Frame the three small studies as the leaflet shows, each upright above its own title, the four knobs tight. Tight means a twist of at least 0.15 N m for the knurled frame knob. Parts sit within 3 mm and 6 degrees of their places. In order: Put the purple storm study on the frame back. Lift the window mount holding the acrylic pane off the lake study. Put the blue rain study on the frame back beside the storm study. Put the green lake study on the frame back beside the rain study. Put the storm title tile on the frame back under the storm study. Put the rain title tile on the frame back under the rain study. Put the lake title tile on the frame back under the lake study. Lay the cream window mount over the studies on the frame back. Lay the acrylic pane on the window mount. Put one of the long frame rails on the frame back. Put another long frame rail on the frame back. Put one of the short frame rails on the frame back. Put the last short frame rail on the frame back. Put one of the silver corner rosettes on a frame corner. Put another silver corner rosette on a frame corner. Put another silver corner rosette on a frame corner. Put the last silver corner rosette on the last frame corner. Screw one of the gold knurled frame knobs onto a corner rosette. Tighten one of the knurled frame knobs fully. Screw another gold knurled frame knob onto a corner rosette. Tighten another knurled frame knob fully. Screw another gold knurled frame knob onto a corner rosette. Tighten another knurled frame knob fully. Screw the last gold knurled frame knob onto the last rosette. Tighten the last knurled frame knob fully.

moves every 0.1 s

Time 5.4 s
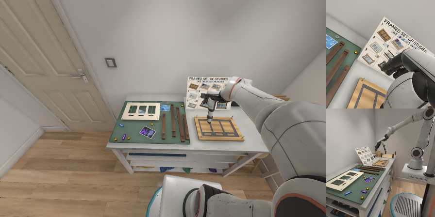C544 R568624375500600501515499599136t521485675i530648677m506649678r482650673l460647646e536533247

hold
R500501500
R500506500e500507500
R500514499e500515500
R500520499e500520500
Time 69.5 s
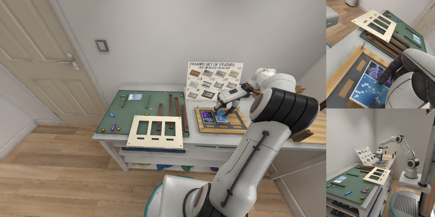C544 R596635379499600495400499506030t521531676i521602678m509564589r485561579l469560572e572551303

R503504500
R505507500500499500500
R506508500
R504508499
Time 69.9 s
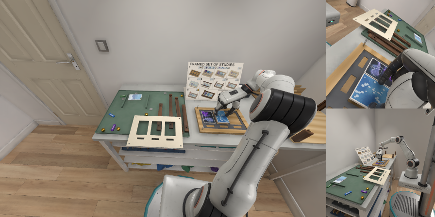C544 R598638379499600495400499505030t521531676i521602678m509564589r485561579l469560572e574553305

R502507499
R500504499500500499500
R500502500
hold
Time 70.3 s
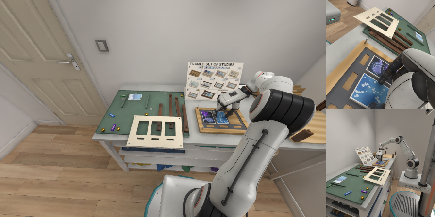C544 R599640379499600495400500505030t521532676i521603678m509564589r485561579l469560572e574553305

R500501499
hold
hold
hold
Rt500509498i501490498m500499504r500499502l501499502
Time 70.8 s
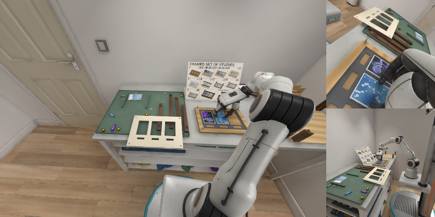C544 R599641379499600495400500505030t522532676i521603678m509564589r485561579l469560572e574554305

Rt500500499i500498499m500497510r500498505l502497507
Rt500495500i500503500m500499509r500497511l501498507
Rt500494501i500504500m500498511r500498507l500498504
Rt500494501i500504500m500500508l500499502
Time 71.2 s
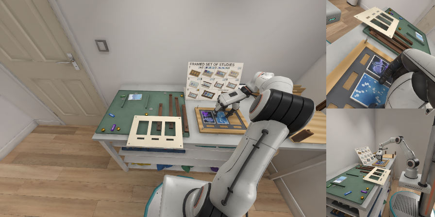C544 R599641379499600495400500505032t521530676i521604678m509562598r486558588l470557579e574553305

Ri500503500r500500503l500500502
Rt500499500i500501500l500500502
Rr500500503l500500502
R500497499i500499500r500500503l501500502
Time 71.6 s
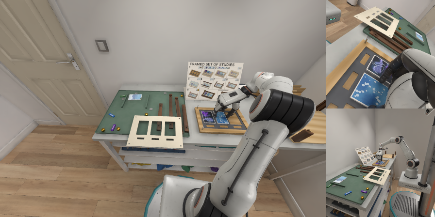C544 R599641379499600495400500505038t521525677i521608678m509562605r486558592l469557582e574553305

R500494499r500499502l501500502
R500492499l501499502
R499492500
R499494500
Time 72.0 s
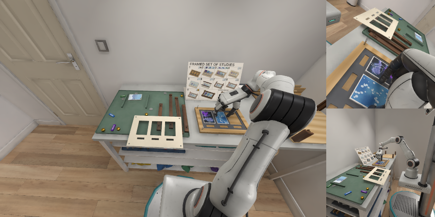C544 R599638379500600495400500505037t521525677i521607678m509562605r486557594l470556584e574553305

hold
hold
hold
R500495499
R499490499t500502500i500498500
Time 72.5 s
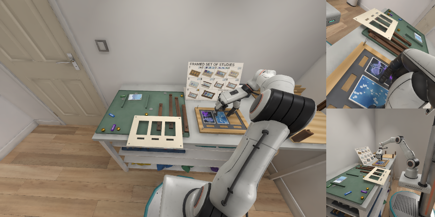C544 R599637379499600495400500505037t521525677i521607678m509562605r486557594l470556584e574553305

R497481500500501500500t500505500i500496500m500500499r500500499
R494476502500502500500t500502500i500498500m500500501r500501500
R483475506500504500500
R471480510500507500500m500500501
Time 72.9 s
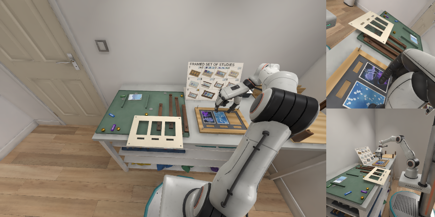C544 R595628380499600495400500509033t521528677i521605678m509561606r486557594l470556584e571551303

R458488515500511500500
R449494518501514500500
R444498520502515500500
R443498520502515500500
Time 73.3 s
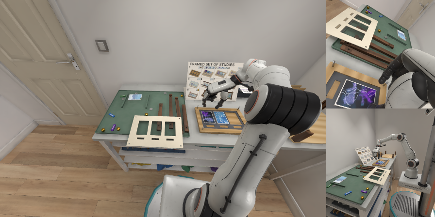C544 R575625388499600495404500527034t521528677i521605678m509561606r486558594l470556584e562545299

R442499521502516500500
R442499520503516500500
R442498520503516500500
R442498520503516500500
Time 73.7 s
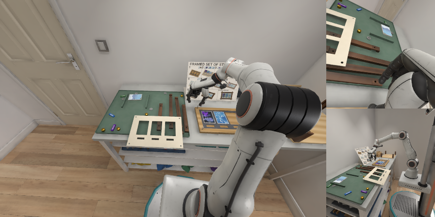C544 R550625398499600495413501549034t521528677i521605678m509561606r486558594l470556584e552540294

R442499521503516500500
R442499521503515500500
R442499521503515500500
R442499520503516500500
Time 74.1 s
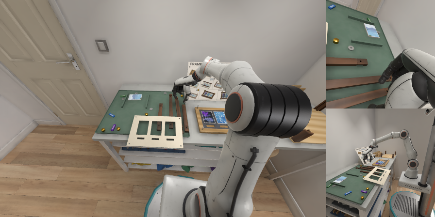C544 R525625407499600496426502568034t521528677i521605678m509561606r486558594l470556584e544539292

R442498520503516500500
R441498521503515500500
R442499521503515500500
R443499521503515500500
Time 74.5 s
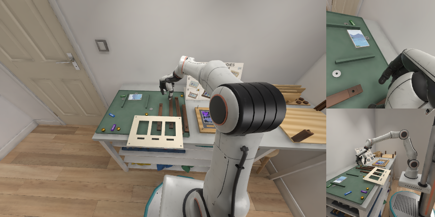C544 R501625417499600496444502583034t521528677i521605678m509561606r486558594l470556584e536540295

R441499521503516500500
R441499521503516499500
R441499521503515499500
R441499521503515500500
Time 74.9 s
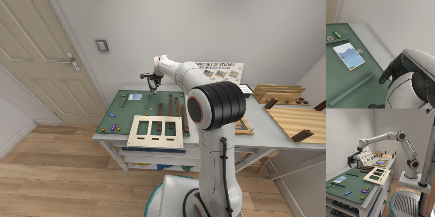C544 R476625426499600498465502594034t521528677i521605678m509561606r486558594l470556584e525545302

R442499521503515500500
R444499521502515499500
R450501518502513499500
R456502516502512500500
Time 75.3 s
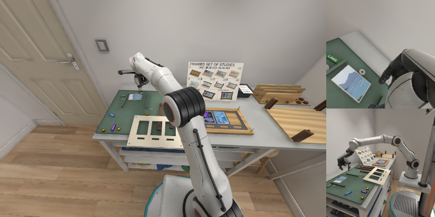C544 R452625435500600498486502599034t521528677i521605678m509561606r486558594l470556584e511558313

R462503514502510500500
R468507511502508500500
R477510508501506500500
R489509504501503500500
